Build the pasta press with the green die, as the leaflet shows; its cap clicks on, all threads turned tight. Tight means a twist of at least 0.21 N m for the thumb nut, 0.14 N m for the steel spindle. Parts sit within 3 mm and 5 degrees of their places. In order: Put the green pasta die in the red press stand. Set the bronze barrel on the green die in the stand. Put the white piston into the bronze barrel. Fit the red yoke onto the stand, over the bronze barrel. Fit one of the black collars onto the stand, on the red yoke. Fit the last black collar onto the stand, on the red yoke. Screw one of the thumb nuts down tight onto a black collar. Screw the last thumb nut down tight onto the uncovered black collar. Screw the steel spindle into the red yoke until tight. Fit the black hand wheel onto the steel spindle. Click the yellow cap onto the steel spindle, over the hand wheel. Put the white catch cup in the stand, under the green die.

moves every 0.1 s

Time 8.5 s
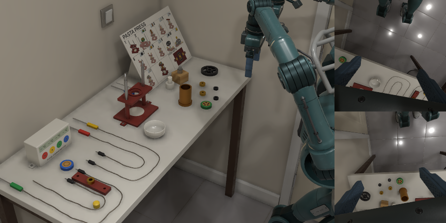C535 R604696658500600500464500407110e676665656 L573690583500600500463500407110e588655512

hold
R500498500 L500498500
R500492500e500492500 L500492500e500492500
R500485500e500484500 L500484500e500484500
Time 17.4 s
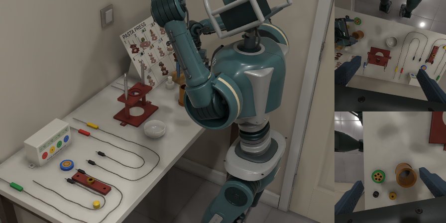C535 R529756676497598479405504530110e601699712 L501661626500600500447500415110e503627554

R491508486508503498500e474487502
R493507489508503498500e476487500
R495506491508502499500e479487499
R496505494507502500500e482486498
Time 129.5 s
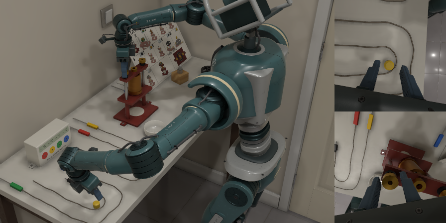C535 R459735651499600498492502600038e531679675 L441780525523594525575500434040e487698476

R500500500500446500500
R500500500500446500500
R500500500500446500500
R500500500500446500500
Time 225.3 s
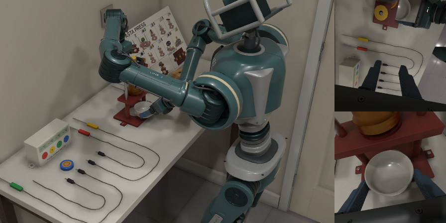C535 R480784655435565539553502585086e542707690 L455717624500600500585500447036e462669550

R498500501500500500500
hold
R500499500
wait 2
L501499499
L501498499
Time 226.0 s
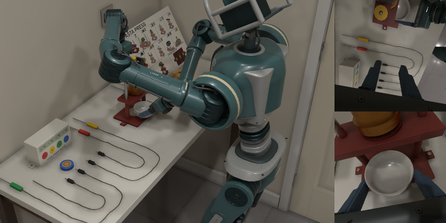C535 R480784655435565539553502585086e542707690 L455717624500600500585500447036e462669550

hold
hold
hold
R493501506500501499500
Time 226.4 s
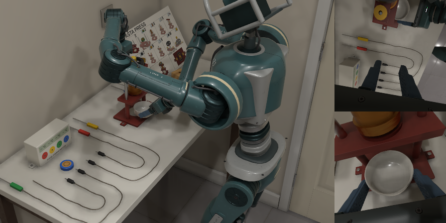C535 R480784655435565539553502585086e542707690 L456717624500600500585500447036e462669550

R487503512
R484503515500501498500
R485503514500501498500
R486502511e497496498
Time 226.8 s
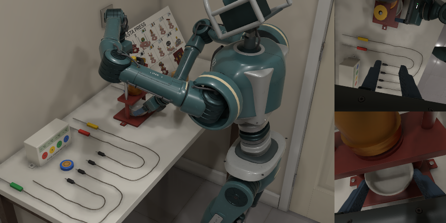C535 R473785661437567540554501584086e542707690 L456717624500600500585500447036e462669550

R489502507
R494502504
R499503501
R500502500
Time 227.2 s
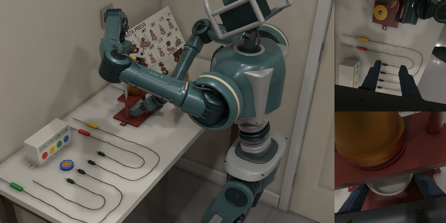C535 R471786662437566540554501584086e541706690 L456717624500600500585500447036e462669550

hold
hold
R500502500499500500510
R500501500499500500507
hold
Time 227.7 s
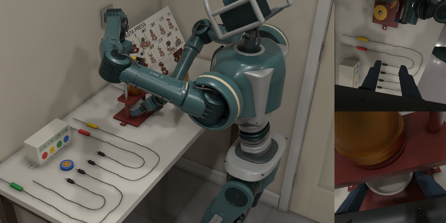C535 R471787662437567540554501584093e541707690 L456717624500600500585500447036e462669550

R499500500
R505500496
R515499490
R526496484
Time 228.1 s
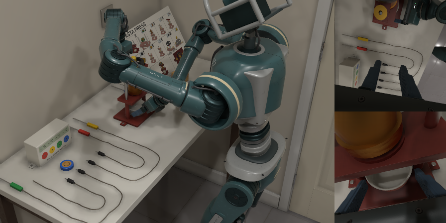C535 R473787661437567540554501584093e542707690 L456717624500600500585500447036e462669550

R534493479e501499501
R535484479
R529470483
R520464489
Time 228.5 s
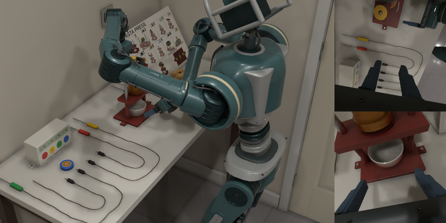C535 R487779652437567540554501584093e543705691 L456717624500600500585500447036e462669550

R513469493
R507480496e499486500
R502491499e498492498
R500498500
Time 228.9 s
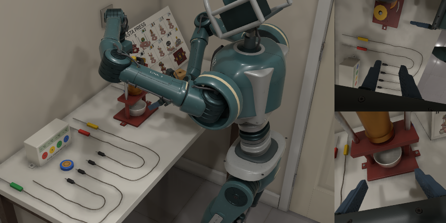C535 R491770650437567540554501584093e543699692 L456717624500600500585500447036e462669550

hold
hold
R496508502
R491518505
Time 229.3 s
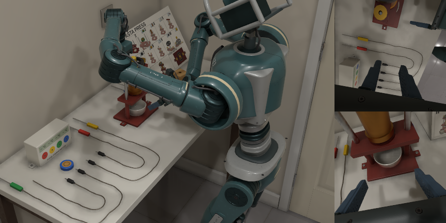C535 R490771650437567540554501584093e543700692 L456716624500600500585500447036e462669550

R485529508
R481534511
R476529514e497513495
R472520517e496505495
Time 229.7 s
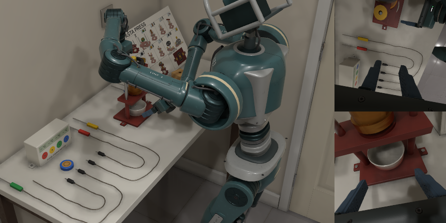C535 R483784655437567540554501584093e542707691 L456717624500600500585500447036e462669550

R473510517
R478505514500500500500
R484501510
R489500507
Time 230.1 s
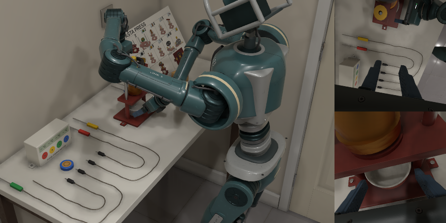C535 R473787661437567540554501584093e542707690 L456717624500600500585500447036e462669550

R494500504
hold
hold
R500500499500500500488
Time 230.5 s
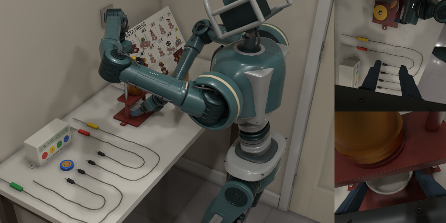C535 R471787662437567540554501584093e542707690 L456717624500600500585500447036e462669550

hold
R500500500
hold
hold
R499500501500500500495
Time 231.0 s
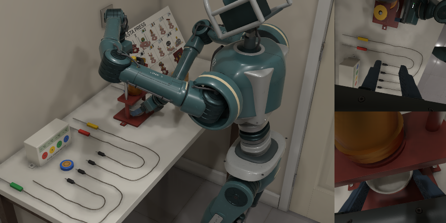C535 R471787662437567540554501584085e542707690 L456717624500600500585500447036e462669550

R498500502
hold
hold
hold
R500500500500500500510
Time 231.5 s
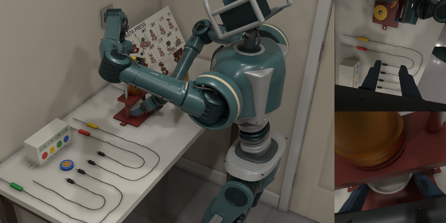C535 R471787663437567540554501584085e542707690 L456717624500600500585500447036e462669550

R500500500500500500508
hold
hold
R505499496
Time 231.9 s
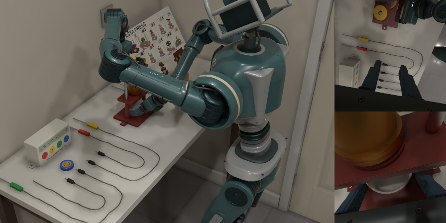C535 R471787663437567540555501584092e542707690 L456717624500600500585500447036e462669550

R515498490e500499500
R527497483e501500501
R535494478e501501501
R535485479e502498502
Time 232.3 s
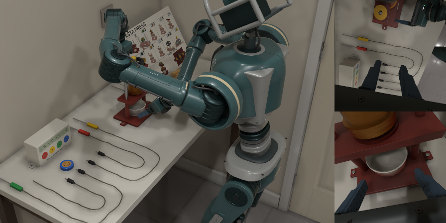C535 R481785656437567540554501584093e542707690 L456717624500600500585500447036e462669550

R528470483e502487504
R520464488e501480504
R513470493e501483503
R507481497
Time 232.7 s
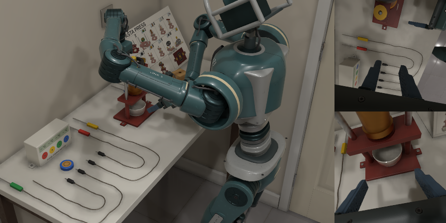C535 R490772650437567540554501584093e543701692 L456717624500600500585500447036e462669550

R502491499
hold
hold
hold
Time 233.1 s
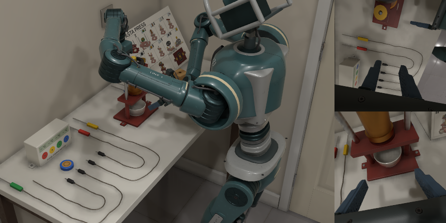C535 R491770650437567540554501584093e543700692 L456717624500600500585500447036e462669550

hold
hold
hold
hold
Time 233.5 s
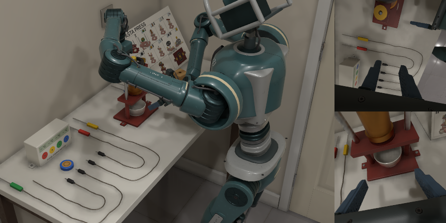C535 R491770650437567540554501584093e543700692 L456717624500600500585500447036e462669550

hold
hold
hold
hold
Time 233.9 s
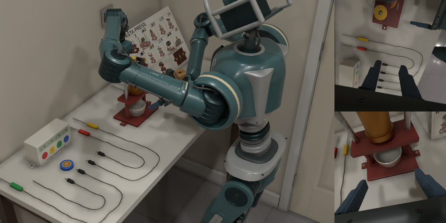C535 R491770650437567540554501584093e543700692 L456717624500600500585500447036e462669550

done
